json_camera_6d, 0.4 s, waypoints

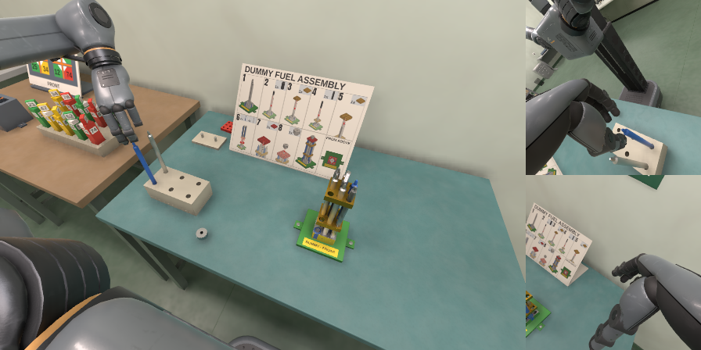R 409 -88 262, -25 61 75, 22 -72 66, 96, tips 17 -13 122, 29 106 123, 6 107 125, -18 107 121. L -317 -100 522, -1 68 73, -47 -65 60, 30, tips 17 -23 124, 26 -70 125, 6 -70 124, -13 -40 66. Base. Head 22 47. Camera 564, 0 -68 -74
{"right": {"position": [0.409, -0.088, 0.262], "rotation": [-0.942, -0.331, -0.050, 0.217, -0.718, 0.661], "gripper": 0.096, "thumb": [0.017, -0.013, 0.122], "index": [0.029, 0.106, 0.123], "middle": [0.006, 0.107, 0.125], "ring": [-0.018, 0.107, 0.121]}, "left": {"position": [-0.317, -0.100, 0.522], "rotation": [-0.884, 0.338, -0.321, -0.467, -0.650, 0.600], "gripper": 0.030, "thumb": [0.017, -0.023, 0.124], "index": [0.026, -0.070, 0.125], "middle": [0.006, -0.070, 0.124], "ring": [-0.013, -0.040, 0.066]}, "base": [0.000, 0.000, 0.000], "head": [0.387, 0.828]}

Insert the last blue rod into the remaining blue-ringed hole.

{"right": {"position": [0.410, -0.088, 0.263], "rotation": [-0.942, -0.331, -0.050, 0.217, -0.718, 0.662], "gripper": 0.096, "thumb": [0.017, -0.013, 0.122], "index": [0.029, 0.106, 0.124], "middle": [0.006, 0.107, 0.125], "ring": [-0.018, 0.107, 0.121]}, "left": {"position": [-0.320, -0.096, 0.528], "rotation": [-0.891, 0.321, -0.321, -0.454, -0.660, 0.599], "gripper": 0.030, "thumb": [0.017, -0.024, 0.124], "index": [0.025, -0.071, 0.125], "middle": [0.006, -0.070, 0.124], "ring": [-0.013, -0.040, 0.066]}, "base": [0.000, 0.000, 0.000], "head": [0.385, 0.828]}
